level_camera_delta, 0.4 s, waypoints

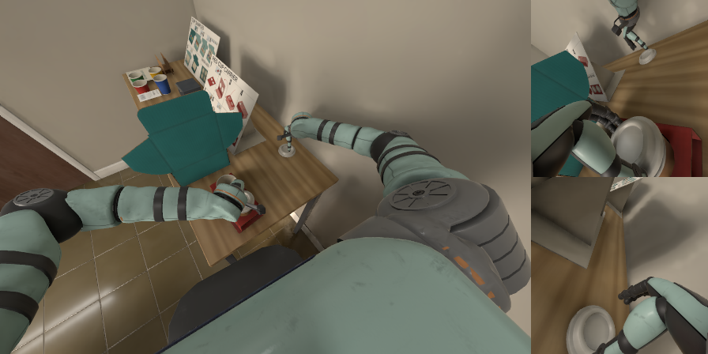R 113 594 597, 0 100 0, -12 0 99, 81, tips 13 -8 104, 17 85 106, 3 86 105. L -73 537 273, 0 100 2, 7 2 -100, 59, tips 12 -1 105, 18 -73 105, 4 -72 105. Base. Head -28 54. Camera 1456, 2 83 56, 100 -2 0

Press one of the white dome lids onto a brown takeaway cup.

R500500500500500500499t500500501i500502499m500499500 L500495499500500500485t500496500i500504500m500501500 B500500500 E501500
